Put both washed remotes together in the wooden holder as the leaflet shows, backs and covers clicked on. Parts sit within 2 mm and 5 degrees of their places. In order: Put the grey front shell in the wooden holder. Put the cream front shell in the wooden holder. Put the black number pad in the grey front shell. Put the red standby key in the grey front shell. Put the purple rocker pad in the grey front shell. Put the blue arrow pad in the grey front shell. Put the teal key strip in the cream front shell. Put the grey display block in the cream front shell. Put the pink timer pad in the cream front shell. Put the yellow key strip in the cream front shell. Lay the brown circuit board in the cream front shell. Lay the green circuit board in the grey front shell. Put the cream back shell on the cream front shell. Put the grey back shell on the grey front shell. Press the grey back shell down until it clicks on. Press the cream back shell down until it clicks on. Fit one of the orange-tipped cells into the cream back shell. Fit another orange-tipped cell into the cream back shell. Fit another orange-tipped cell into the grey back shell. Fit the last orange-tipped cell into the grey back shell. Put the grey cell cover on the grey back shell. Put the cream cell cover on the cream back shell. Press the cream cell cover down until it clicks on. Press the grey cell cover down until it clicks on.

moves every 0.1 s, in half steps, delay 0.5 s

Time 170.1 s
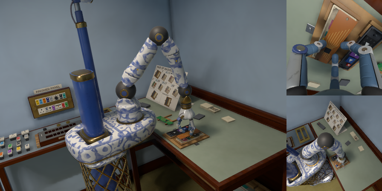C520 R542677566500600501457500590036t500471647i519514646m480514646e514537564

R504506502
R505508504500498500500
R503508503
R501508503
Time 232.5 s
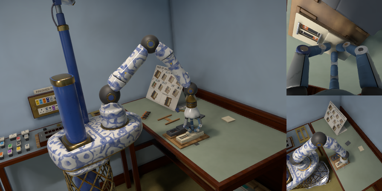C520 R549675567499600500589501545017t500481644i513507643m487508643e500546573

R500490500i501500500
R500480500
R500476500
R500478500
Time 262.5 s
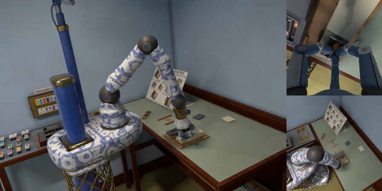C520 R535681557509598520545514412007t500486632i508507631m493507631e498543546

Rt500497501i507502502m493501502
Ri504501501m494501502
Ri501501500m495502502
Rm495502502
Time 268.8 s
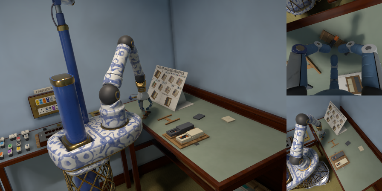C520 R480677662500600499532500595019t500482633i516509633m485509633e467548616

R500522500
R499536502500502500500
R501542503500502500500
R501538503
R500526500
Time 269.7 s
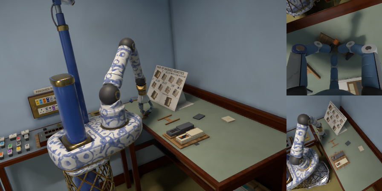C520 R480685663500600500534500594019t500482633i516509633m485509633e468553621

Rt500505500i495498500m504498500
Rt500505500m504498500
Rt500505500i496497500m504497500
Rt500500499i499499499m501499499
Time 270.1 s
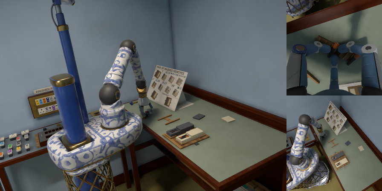C520 R480688663500600500534500594019t500482633i516509633m485509633e468554621

Rt500502498i497497497m503497497
Rt500505496i495495495m505495495
Ri494495495m506495495
Rt500506496
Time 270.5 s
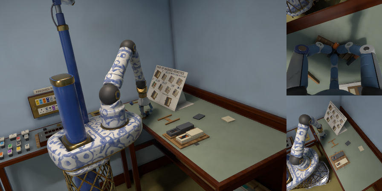C520 R480688663500600500534500594012t500486633i512508633m488508633e468554621

Ri497496497m503496497
hold
hold
hold
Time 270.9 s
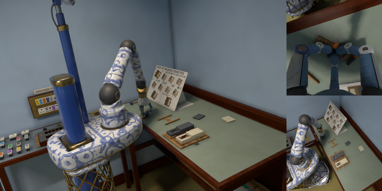C520 R480688663500600500534500594009t500485633i509507631m491507631e468554621

R500498500
R500496500
R500496500
R500494500
R500488500
R501482498
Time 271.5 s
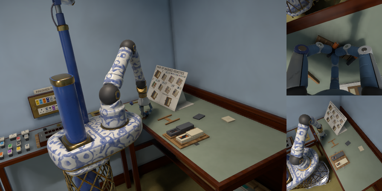C520 R480688663500600500534500594007t500485633i507507630m492507630e468554621

R501480498
R500482500
R500488500
hold
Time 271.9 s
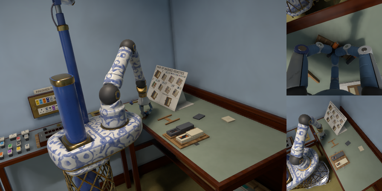C520 R480686663500600500534500594007t500485633i507507630m492507630e468553621

hold
hold
R501486498500498500500
R503470493500496500500
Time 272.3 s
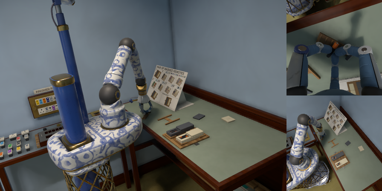C520 R480683663500600501534499594007t500485633i507507630m492507630e468551619

R512450477501490498500
R522440453502484496500
R538454420502476496500
R553476394500470496500
R561492380500468494500
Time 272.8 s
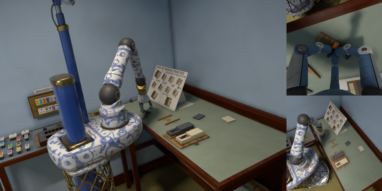C520 R480681662500600500533500594007t500485633i507507630m492507630e468549617

R560498378500468494500
R560500378499468493500
R560500378499468493500
R560500378499468493500
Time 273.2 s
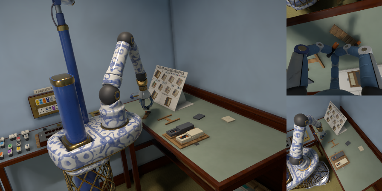C520 R486671650503600502519497598007t500485633i507507630m492507630e470539604

R560498378499468491500
R559500380498468490500
R558504383497468492500
R551514398497470492500
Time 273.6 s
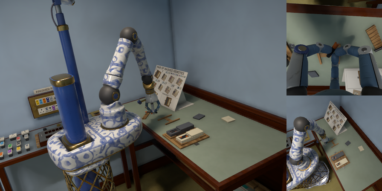C520 R499670624507600504495496600007t500485633i507507630m492507630e476533589

R542524416499476493500
R528526444498484495500
R517522470497490497500
R507510488
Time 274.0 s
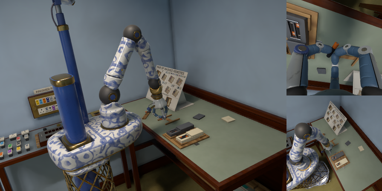C520 R512670599511599506472497596007t500485633i507507630m492507630e483532574

R502502496
hold
hold
R502502501
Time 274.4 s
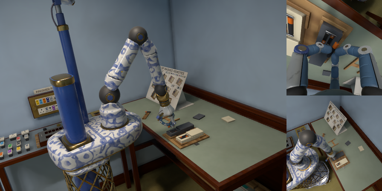C520 R520675583514599508457499590007t500485633i507507630m492507630e489535569

R503506503501500498500
R503510503
R502510505501500498500
R503510503502500496500
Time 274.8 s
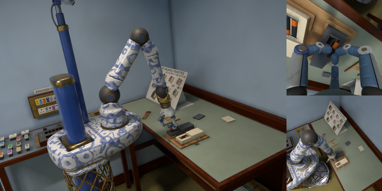C520 R520676582515599507456500590007t500485633i507507630m492507630e489535570

R501508503
R499508502
R498506499
R499504497
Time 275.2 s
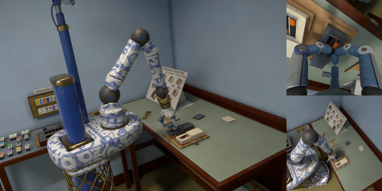C520 R521678583515599507456500590007t500485633i507507630m492507630e490537573

R498504499
R498504499
R496502498
Rt500505496
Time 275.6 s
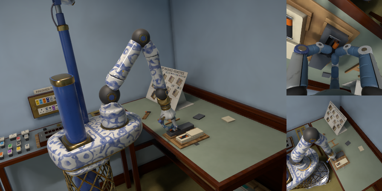C520 R521680583517598508455500590007t500485633i507507630m492507630e491538577

Rt500503497i501498500m499498500
Rt500499499i506501502m495501502
Rt500498499i508502502m493502502
Rt500497500i508502503m492502503
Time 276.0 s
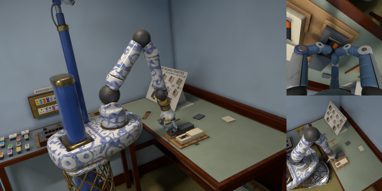C520 R520680583517598508456500590007t500485633i507507630m492507630e491539578

Rt500498500m495502501
Ri501501500m498501500
hold
hold
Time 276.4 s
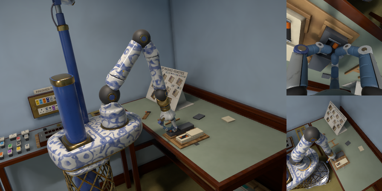C520 R520680583517598508456500590010t500485633i510507631m490507631e491539578

hold
R500494500499500502500
R501488498498500504500
R501486498498500506500
R502488496497500507500
R506492492495500513500
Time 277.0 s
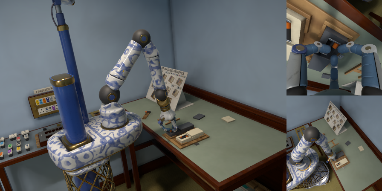C520 R520680583517598508456500590019t500483632i515509632m485509632e491539578

R509494489490500518500
R511498489490500520500
R507504494493498517500
R503510497
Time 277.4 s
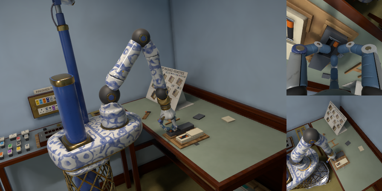C520 R520678583514599507456500590019t500483632i515509632m485509632e491537571

R501512498
R500510500
R500512500m500500501
R500514500m500500502
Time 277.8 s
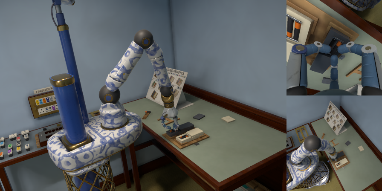C520 R522677580502600500456501590019t500483632i515509632m485509632e496540559

R498514499i500500501m499501503
R498512499
R500512500499502502500m498503504
Rm498503504
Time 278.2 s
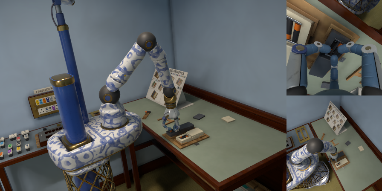C520 R522679580500600500455500589018t500483632i515509632m486508631e498541559

R500508500i502501503
R500498500i502501504m497504505
R501488498
R500480500i503501503m496504504
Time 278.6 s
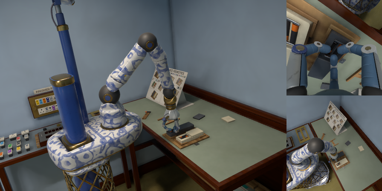C520 R522681580500600500455500589016t500483632i513508630m486507631e499542559

R500474500i501500500m498502501
R498478499i500500498m501499498
R500484500i499500498
hold
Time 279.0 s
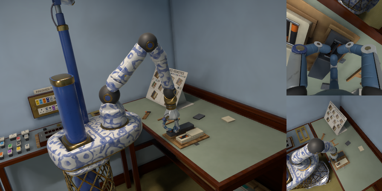C520 R522680580499600500456499590018t500483632i515508633m486508633e498541558

Rm501499499
hold
hold
R499486502
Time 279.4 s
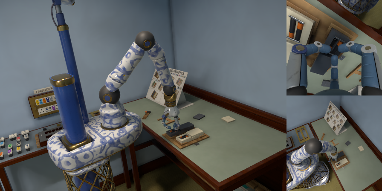C520 R522675580499600500456500590020t500483632i516509633m484510634e495539556

R497474507500502500500
R491474522500508500500m499500500
R483482541500514500500
R474490572500518500500
R465496600500524500500
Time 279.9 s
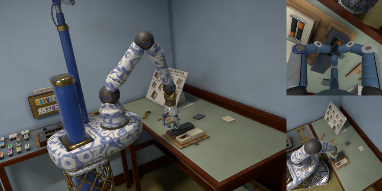C520 R522675580499600500456500590019t500483632i515509632m485509633e494538556

R456498620500526500500
R453498628501528498500
R452500630501528498500e488512582
R451500631502528501500e488516580
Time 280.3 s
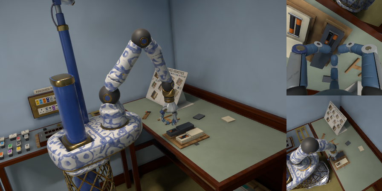C520 R519670586499600500462500593019t500483632i515509632m484509633e490535561

R451500631502528501500e484520580
R450500631502528501500
R451500633503528499500
R451500631503528499500
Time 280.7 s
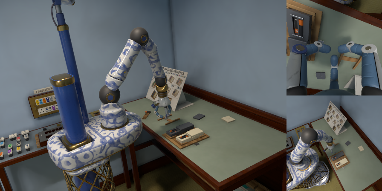C520 R510669612500600499481501598019t500483632i515509632m484509633e487536579

R451500631503528499500
R453504628502528501500
R458516610502526501500
R467530590503522499500
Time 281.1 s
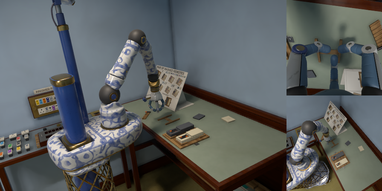C520 R499670640500600499501501600019t500483632i515509632m484509633e483541597

R480532559503516499500
R491528531503510499500
R498516510
hold
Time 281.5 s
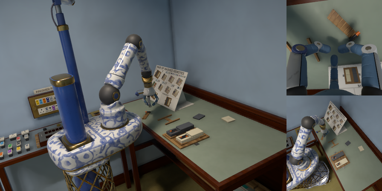C520 R489670667500600499522501598019t500483632i515509632m484509633e477551613

hold
hold
hold
hold
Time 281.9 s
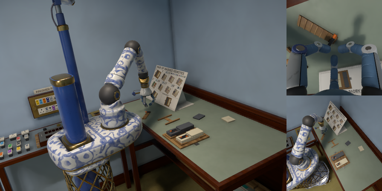C520 R485677678500600500532500595019t500483632i515509632m484509633e475557620

R501510498
R500524496
R500538494497498501500
R500544494
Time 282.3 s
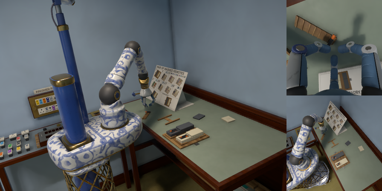C520 R485677678500600500532500595019t500483632i515509632m484509633e475557620

R500540496500498500500
R501528498
hold
R500502500
hold
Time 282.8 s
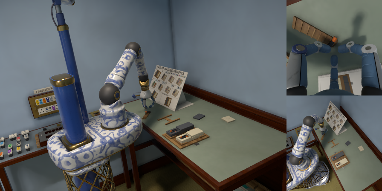C520 R485683677500600499531501595019t500483632i515509632m484509633e476561622

Rt500505500i496498500m505497500
hold
Ri496498500
Rt500499500i496497500m501499499
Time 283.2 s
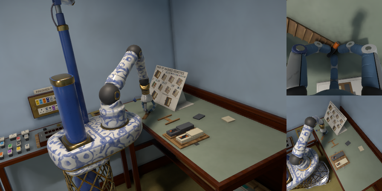C520 R485688677500600499531501595019t500483632i515509632m484509633e476563624

Rt500501499i499498499m502498498
Rt500503498i497497497m505497497
R500500500i497497496m505497496
Rt500505497i496497496m505496496
